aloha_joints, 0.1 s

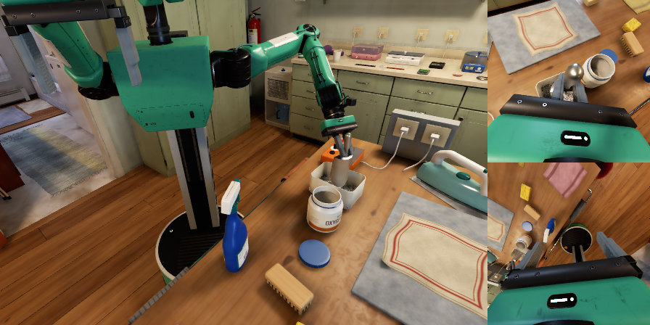R joints 133 -9 -132 35 -29 104 -146, 668 20 600, 0 0 -100, 0 -100 0, 110. L joints 80 129 -104 133 57 -26 29, 332 591 205, 71 12 -69, 14 -99 -2, 17. Torso joints 685. Camera 1055 203 699, -83 4 -56, 9 99 -6
[1.392, 2.256, -1.810, 2.317, 0.990, -0.457, 0.503, 0.15, 2.330, -0.155, -2.310, 0.605, -0.498, 1.809, -2.549, 1.00, 0.685]

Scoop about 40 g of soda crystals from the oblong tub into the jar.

[1.491, 2.237, -1.965, 2.287, 0.860, -0.447, 0.547, 0.00, 2.332, -0.151, -2.311, 0.616, -0.497, 1.803, -2.548, 1.00, 0.686]
